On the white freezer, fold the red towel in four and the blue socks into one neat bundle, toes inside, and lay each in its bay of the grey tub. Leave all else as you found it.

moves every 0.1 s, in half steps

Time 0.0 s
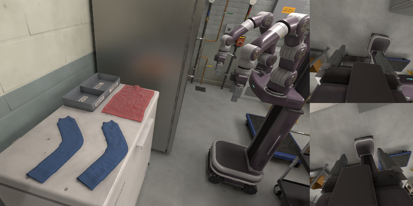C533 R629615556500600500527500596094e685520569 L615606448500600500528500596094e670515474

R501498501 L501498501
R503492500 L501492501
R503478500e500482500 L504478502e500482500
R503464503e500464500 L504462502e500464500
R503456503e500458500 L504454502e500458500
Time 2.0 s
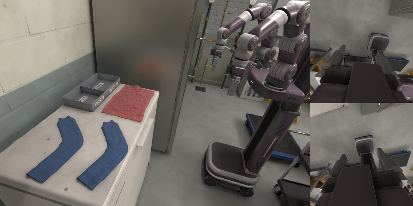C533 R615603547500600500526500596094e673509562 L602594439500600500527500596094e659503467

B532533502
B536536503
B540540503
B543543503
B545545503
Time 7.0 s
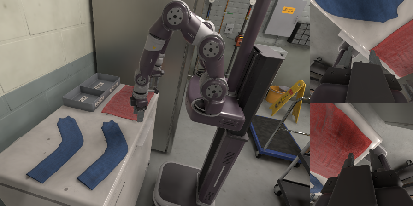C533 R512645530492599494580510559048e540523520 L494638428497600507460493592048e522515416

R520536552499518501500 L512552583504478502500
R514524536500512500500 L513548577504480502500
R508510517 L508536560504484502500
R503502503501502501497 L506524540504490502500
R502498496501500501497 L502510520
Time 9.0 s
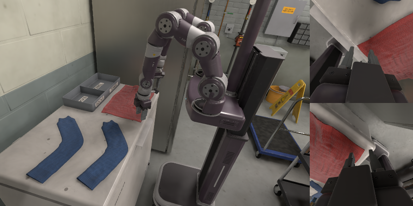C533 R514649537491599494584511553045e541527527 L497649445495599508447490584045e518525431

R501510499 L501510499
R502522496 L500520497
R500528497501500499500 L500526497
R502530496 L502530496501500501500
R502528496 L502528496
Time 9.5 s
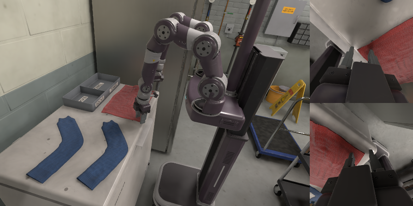C533 R514655536492600495584510553045e538533528 L496655444494599509447490584045e518531431

R503522495 L503522497
R500512497 L501512499
hold
L500504500
hold
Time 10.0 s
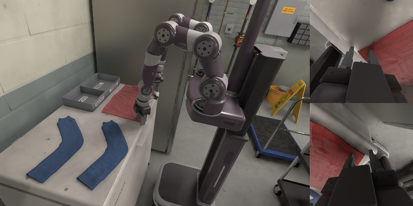C533 R514657536492600496584509553045e537534528 L497658444494599509447490584045e517534431

hold
R500506497 L500502500
R500504497 L499502501
R496504496 L497502503
R493504493499500501492 L495502507503500500492
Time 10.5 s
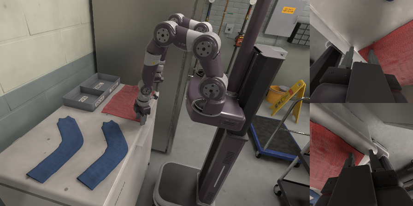C533 R514657536492600496584509554045e537534528 L497658444494599508447490584042e517534431

R489504491 L492504512
R486504491497500503490 L491504514501500501490
R485506492 L489504512
R486504494499500501490 L489504512503500500490
R483506493 L489504515503500500500
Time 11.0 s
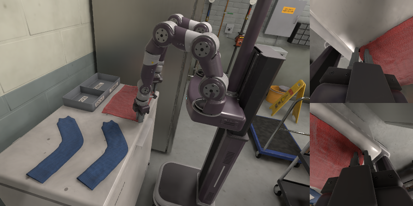C533 R511658534492600495584510554018e535535527 L495658447494599509447489584018e516535432

R488506495499500501491 L492504512500500500491
R489506494 L492504512500500500500
R492506494499500499495 L494504508500500500495
L497506505
R497508497 L497506503
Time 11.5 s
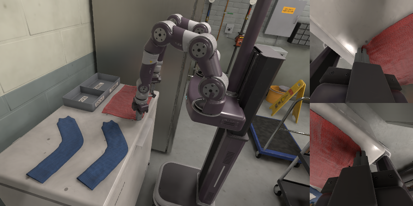C533 R509658533492599494584510554004e534535526 L494658449494599509447489584003e515535434

hold
L499506501
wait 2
R497492500500508497500 L494490503499494499500
R493474501502516496500 L486472505496488496500
R487454501503522492500 L481454506495480494500
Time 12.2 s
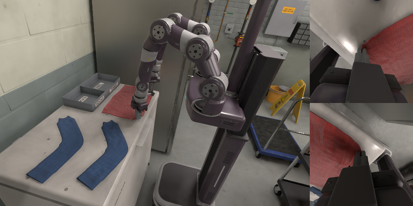C533 R509656533492600495586509550004e533533525 L492656449495600508444490583003e512531436

R487438501505526490500 L480440505493474493500
R483430505505536490500 L471432504492466494500
R468426512503548492500 L453426507492454494500
R449434518503556495500 L435432515495446497500
R431448522500562497500 L424448520497440500500
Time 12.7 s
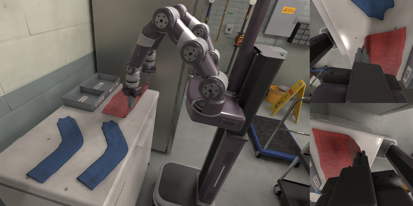C533 R500637536500600500599500512004e536522521 L480637453499600501417499556003e515522434

R418472525499562501500 L415472522501438501500
R411502526500560506500 L410502522504440504500
R412526522502554509500 L414526521504446507500
R423540518502546509500 L424540517502454509500
R435548515501538510500 L438548512502462509500
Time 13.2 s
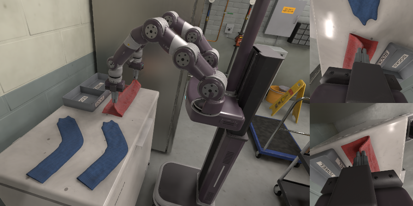C533 R477638542497600500592503460004e526534523 L456639459496600501400496506003e506534436

R450548510501532510500 L453548510504468507500
R464546508501528507500 L464546508504472507500
R474542504501522504500 L476544506503476506500
R480540502500520503500 L480540505503480503500
R484536503500518503500 L483534502503484503500
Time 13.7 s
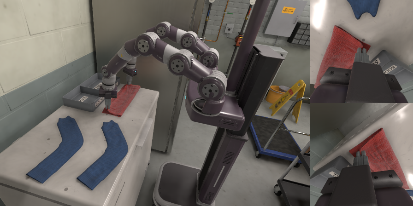C533 R466651545493600501578506438004e519548525 L446651461492600502402492480003e499549438

R489526502500512503500 L489526502501488501500
R496510501500506503500 L496512501
hold
L503498497501500501500
hold
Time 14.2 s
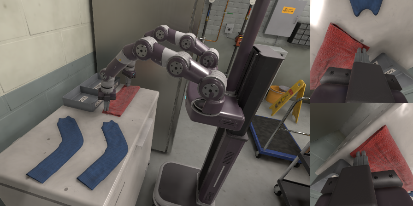C533 R465655545492600502575507434004e518551526 L445655462491600502403492475003e498552439

hold
R493498501 L492498500
R486498505 L482498500500500500510
R483498508 L485498498500498500507
R483500508500500500510 L492498497500498500512
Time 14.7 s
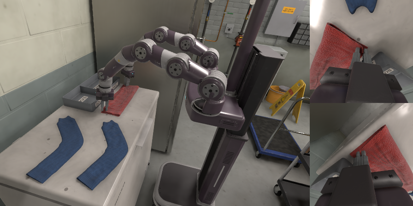C533 R462655546492600501575507434004e518554526 L442655462491600502403492475013e497555438

R490498507500500500506 L495498497
R494498505501500501505 L495498497500500500511
R496498504 L495496497
R497498503500500500509 L495494497
R497496503 L495482497
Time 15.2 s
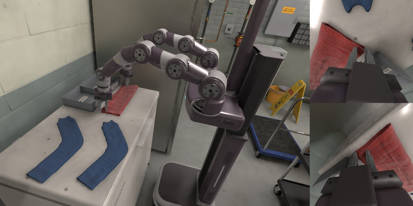C533 R459655548492600502575507434026e517557527 L440655461492600502404492475026e497557438

R496494504 L496466496
R496482504 L501448486500502500500
R497466503 L511440471500506500503
R500450503501492501500 L531454445499510499500
R501446504501482501503 L551470425499512499504
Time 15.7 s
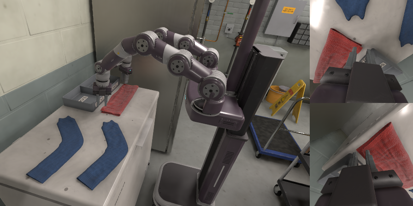C533 R458648550491600502576508436026e518554527 L441643455492600502403492479029e499544433

R508466500504464502500 L560478414499514496500
R516490497505446503500 L561482413497516494500
R519502497505440503500 L560484414499516496500
R519504497505438503504 L561482413499516496505
R519504497505438503500 L563482414496516496500
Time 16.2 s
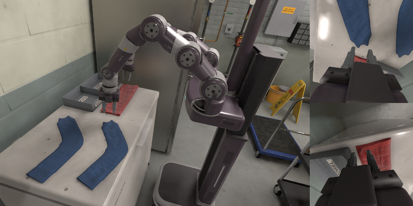C533 R461645550488599501597512479033e520547527 L457637431494600502400494493038e505527420

R519504497505438503500 L563482414496516496503
R517504495505438503500 L560482414497516494500
R517504495505438503504 L560482414497514494503
R516502497505438503500 L558484418497514494500
R517502498505438503500 L554486425497514497500
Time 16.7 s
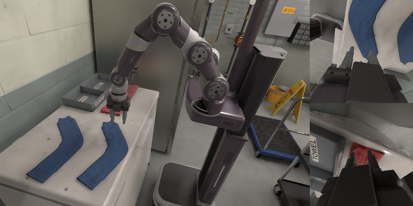C533 R465646549485599499591514539037e522544528 L473633408498600501400498508044e513517407

R517504498505438503500 L544488442497510497500
R517504498507438502504 L531492459497508497500
R517504498507438502500 L515496478
R519504497505438503500
R516504497504442504500
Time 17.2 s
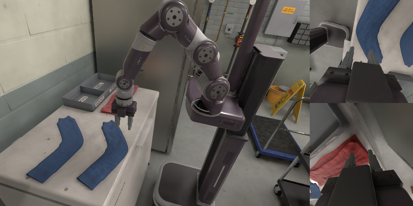C533 R469648548484599496558512581041e524543529 L480631398499600500401499514044e517514402

R516504497505450503503
R514502498504462502500
R510500499501474501500
R507500499501486501500
hold
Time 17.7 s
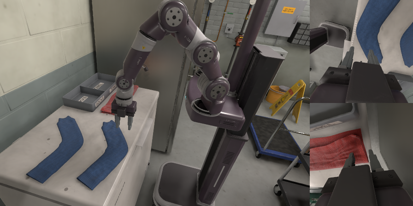C533 R472649548484598493524511597044e525542530 L480631398500600500401500514044e517514402

R501498499
hold
R500500500
R497508500499504499500
R493516498499506499500
R493524498
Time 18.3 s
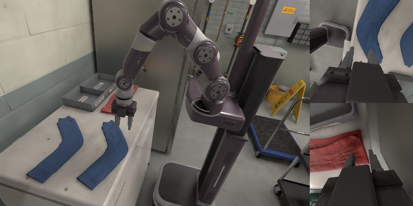C533 R471650548485599493525511596044e524545530 L480631398499600500401500514044e517514402

R497528500
R500526500
R501520499
R502510496
R500506492500502500490
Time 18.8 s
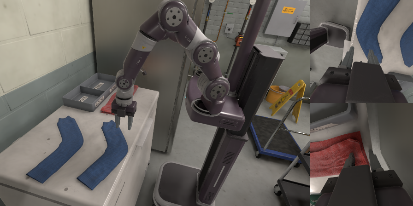C533 R470657547484599494526510596044e522549531 L480631398499600500401499514044e517514402

R501506489
R499506487500500500491
R499506487
R501506489500500500490
R501506489
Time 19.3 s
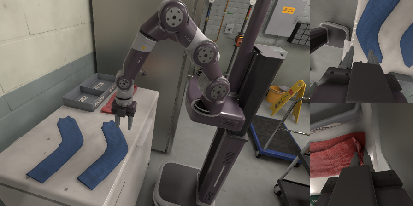C533 R469657545484599494526510596016e522549529 L480631398500600500401500514044e517514402

R502508490500500500492
R503508489
R503510489
R502510490
hold
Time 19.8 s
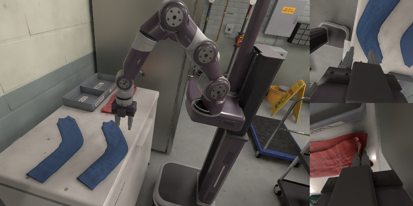C533 R469656543484598494526510596009e521549528 L480631398499600500401499514044e517514402

hold
hold
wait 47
R503494489
R501474480
R496446474504498502500
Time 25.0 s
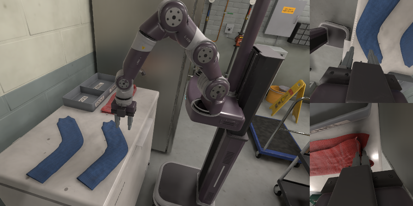C533 R468653540484599494526510596008e522547526 L480631399500600500401500514044e517514402

R493422466505498503500
R494410454505498503500
R491410449505498503500
R489420437507498502500
R490432426511498501500
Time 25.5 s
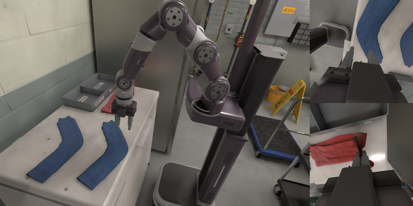C533 R466632527481598499524505597008e527530515 L480631398500600500401500514044e517514402

R489440419513500502500
R489448413514500504500
R489464410514498504500
R488478406514498504500
R488500406514500504500
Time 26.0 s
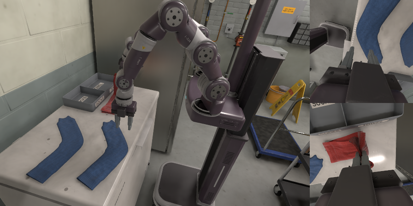C533 R462620500478596514523491597008e530523497 L480631398500600500401500514044e517514402

R489520407512500505500
R491536412511498506500
R490548415511498506500
R493554423511498506500
R492554432510498505500
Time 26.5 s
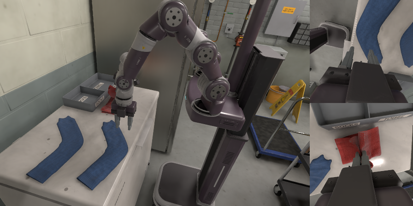C533 R459631478474593525523481595008e526534479 L480631398500600500401500514044e517514402

R493550444507498505500
R495546459504500504500
R496544469504500504500
R496540474504498502500e486538475 Le499502501
R497536476504498502500
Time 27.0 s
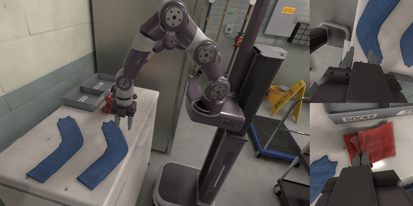C533 R456645465471591530523476594008e522547469 L480631398500600500401500514044e517514402

R497538479
R498534480503500503500
R499526484
R500514492
hold
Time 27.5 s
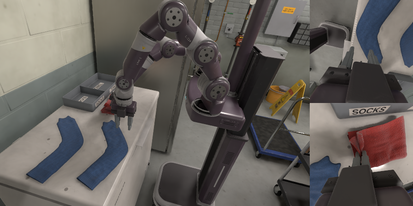C533 R455652461470590532523474594008e521556465 L480631398500600500401500514044e517514402

hold
hold
hold
hold
R503498503
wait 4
R501498499500500500507
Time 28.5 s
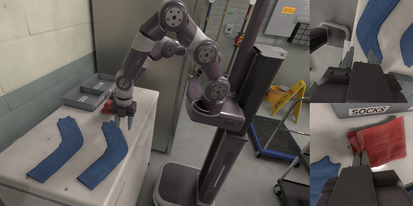C533 R455652461470590532523475594008e521556465 L480631398500600500401500514044e517514402

R500498494500500500522
R500496492
R500496492
R497492481491500502500
R495482470484500503500
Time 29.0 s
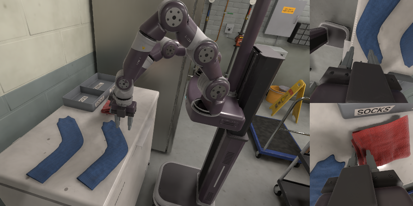C533 R454651457469591528524479595030e521556464 L480631398500600500401500514044e517514402

R496460471483500505500
R500438482483502505500
R518432514486512499500
R539440546489524494504 L504498504
R556464565488536489500 L506500519500506500500
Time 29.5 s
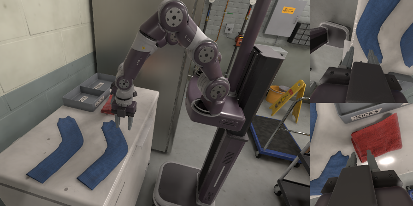C533 R459636460472594519535492593034e525541469 L480631399500600500401500515044e517514402

R568486579485546486503 L511502536499514499500
R569496583484550485500 L518506559500522497500
R572498583484550482500 L523510579500528497500
R571498582484550482500 L526512586500532497500
R569498580484550485505 L527512584499530496497
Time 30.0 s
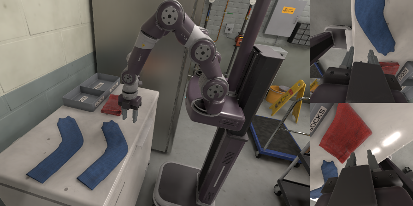C533 R477635481492599511573498568042e528529483 L485634418502600499408503538042e516515412

R568500576485546486500 L521508565500524497500
R563500570487542485500 L513504545501516499500
R550498552489532488500 L509502522501508499500
R534498534493522493500 L504500507
R516498518499510496500
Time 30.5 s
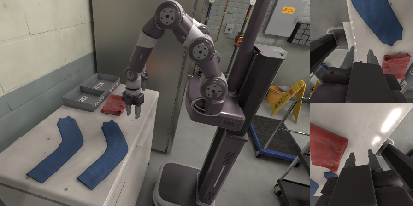C533 R490635496503600501590496544042e531523496 L488635426504600498412504547041e517516419

hold
hold
hold
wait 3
L504498502
hold
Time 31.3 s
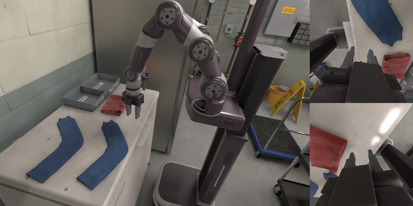C533 R490635496504600502590495543042e531523496 L488635426504600498412504547041e517516419

hold
hold
L500498500 B501502500
B503510500
B506520500
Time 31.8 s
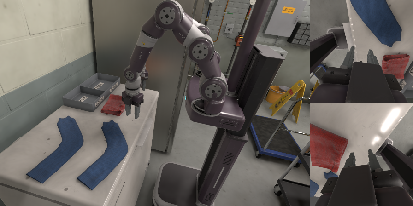C533 R489635494504600501590496543042e530523495 L486635424504600498412504547041e516516418

B509531500
B512540500
B514548500
R502498496 B516554500
B517559500
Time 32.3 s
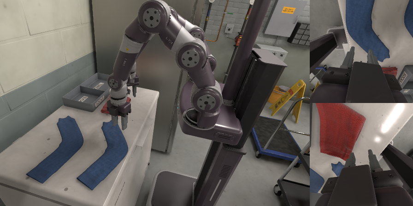C533 R476635470504600502590496543042e518523474 L473635401504600498412504547041e504516397

B518561500
B518562500
B518561500
B517557500
B516553500
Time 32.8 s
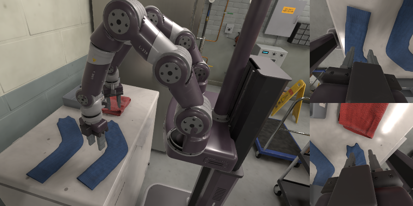C533 R458635439504600502590495543042e501523443 L456636370504600499412504547041e487516366

B514547500
B512540500
B509530500
B506520500
B502509500
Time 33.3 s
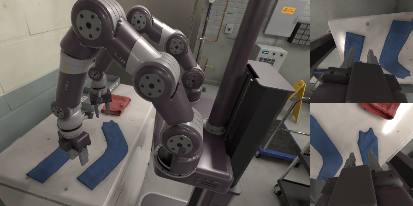C533 R449635423504600502590495543042e490523425 L447636354504600499412504547041e477516348

hold
hold
hold
hold
hold
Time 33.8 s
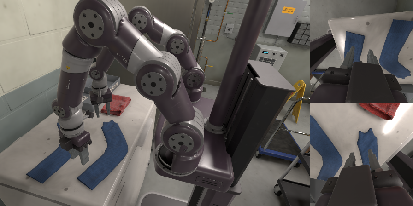C533 R450635424504600502590496543042e490523424 L447635354504600498412504547041e476516348

hold
hold
R503514500 L504514502
R501534501 L504534502
R499556501 L501556501
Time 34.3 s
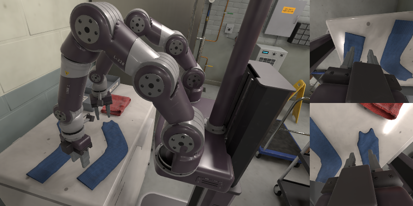C533 R450639424504600502590495543042e488526424 L448639354504600498412504547041e474519348

R499572499 L501574501
R499570499 L503570500
R501558499 L506560500
R503544500 L506544500
R503530500 L503530500
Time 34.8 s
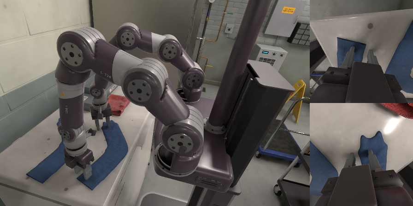C533 R449657424505600502590495543042e481539424 L448658354504600498412504547041e464532351

R507516502 L504516499
R510506505500500500493 L509504498499500501493
R514506506 L512504495
R514506506500500500489 L512504495500500500490
R514506506 L512504495
